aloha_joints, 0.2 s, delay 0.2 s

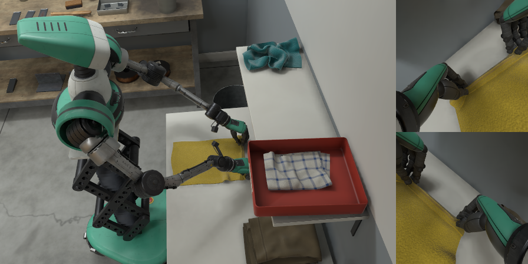R joints 42 26 -65 66 17 -31 51, 599 -106 805, 18 12 -98, 97 15 19, 1, tips 15 36 126, 21 53 126, 4 52 127, -13 47 122, -27 49 109. L joints 45 20 -66 60 22 -28 45, 609 66 806, 17 -15 -97, -95 22 -20, 1, tips 15 -36 126, 21 -52 126, 5 -52 128, -13 -47 122, -28 -49 109. Torso joints 365. Base. Camera 393 -1133 2241, 1 67 -74, 100 -7 -6
[0.780, 0.355, -1.153, 1.047, 0.377, -0.485, 0.779, 0.01, 0.015, -0.036, 0.126, 0.021, -0.052, 0.126, 0.005, -0.052, 0.128, -0.013, -0.047, 0.122, -0.028, -0.049, 0.109, 0.735, 0.455, -1.133, 1.158, 0.290, -0.538, 0.895, 0.01, 0.015, 0.036, 0.126, 0.021, 0.053, 0.126, 0.004, 0.052, 0.127, -0.013, 0.047, 0.122, -0.027, 0.049, 0.109, 0.365, 0.000, 0.000, 0.000]

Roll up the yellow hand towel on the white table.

[0.758, 0.372, -1.114, 1.112, 0.274, -0.514, 0.830, 0.00, 0.017, -0.058, 0.119, 0.020, -0.043, 0.122, 0.005, -0.043, 0.123, -0.013, -0.048, 0.122, -0.028, -0.050, 0.109, 0.720, 0.459, -1.099, 1.199, 0.193, -0.562, 0.935, 0.00, 0.016, 0.057, 0.119, 0.020, 0.040, 0.122, 0.004, 0.045, 0.123, -0.013, 0.047, 0.122, -0.027, 0.049, 0.109, 0.366, 0.000, 0.000, 0.000]
